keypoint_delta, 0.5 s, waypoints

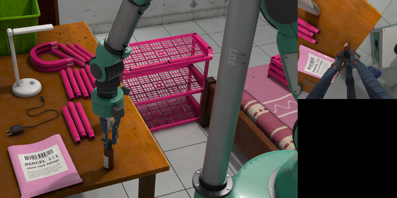R -95 1007 1122, 0 100 0, 99 0 11, 22. Camera 1131, 2 59 80, 100 -4 0

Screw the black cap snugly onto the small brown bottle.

R502509499509500503489500497
